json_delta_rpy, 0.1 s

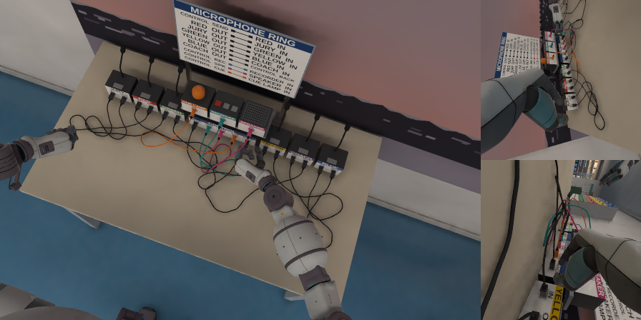R 781 -125 63, 90 15 -41, -13 99 7, 11, tips 21 35 153, 23 80 155, 9 54 92. L 554 457 214, 62 36 -70, -50 86 1, 12, tips 21 -35 153, 23 -80 154, 9 -54 93. Base. Camera 218 -181 1477, 34 5 -94, 34 -94 7

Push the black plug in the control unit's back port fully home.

{"right": {"position": {"x": 1.6, "y": 6.0, "z": -1.1}}}
